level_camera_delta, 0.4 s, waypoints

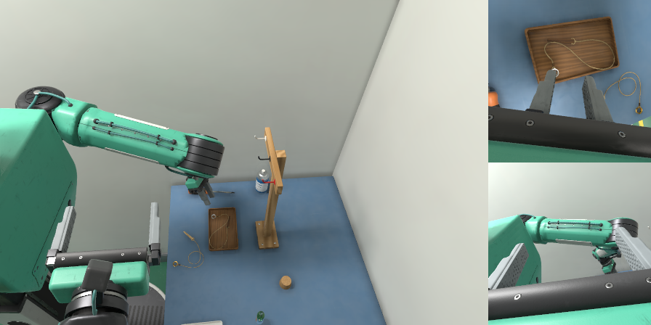R -182 430 261, -15 7 99, 99 9 14, 110. L -98 1053 718, 40 86 -32, -30 -20 -93, 34. Camera 1983, 3 76 65, 100 -4 0

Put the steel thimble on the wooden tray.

done
